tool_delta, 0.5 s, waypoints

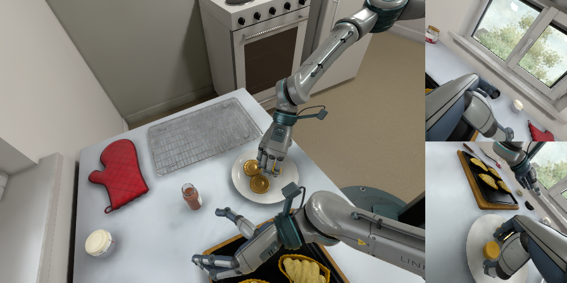R 115 554 365, 0 100 1, -51 0 -86, 52, tips 15 14 122, 21 81 123, 4 81 123, -12 81 120, -28 83 106. L -72 441 134, -86 28 43, 45 0 89, 84, tips 15 2 122, 21 -97 121, 4 -98 123, -12 -98 120, -28 -97 101. Camera 1352, -12 75 65, 99 15 0

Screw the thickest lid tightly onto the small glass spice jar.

R501500516500500500501t500500500i500500500m500500500r500500500l500500500 L500500500500500500501t500500500i500500500m500500500r500499500l500499500
